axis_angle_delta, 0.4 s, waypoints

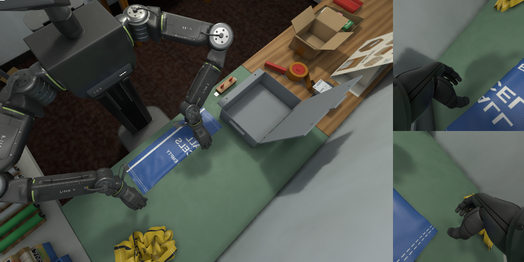R 510 -223 91, -1 1 -100, 99 16 0, 39, tips 13 14 104, 18 65 105, 3 65 105, -10 65 102, -23 67 92. L 506 134 93, -1 0 -100, -99 12 1, 38, tips 13 -14 104, 18 -65 105, 4 -64 105, -11 -65 102, -23 -67 92. Base. Camera 692 -50 951, -26 23 -94, 67 74 -1

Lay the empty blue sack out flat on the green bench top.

right position: -0.6 0.6 0.5; rotation: -0.55 -0.83 -0.02 0.6; thumb: 0.0 0.0 0.0; index: 0.0 0.0 0.0; middle: 0.0 0.0 0.0; ring: 0.0 0.0 0.0; little: 0.0 -0.1 0.0
left position: -0.6 0.6 0.3; rotation: -0.51 -0.86 0.06 0.6; gripper: 3.8; thumb: 0.0 0.0 0.1; index: 0.0 0.0 0.0; middle: 0.0 0.1 0.0; little: 0.0 0.0 0.0
base: -0.2 0.1 0.0
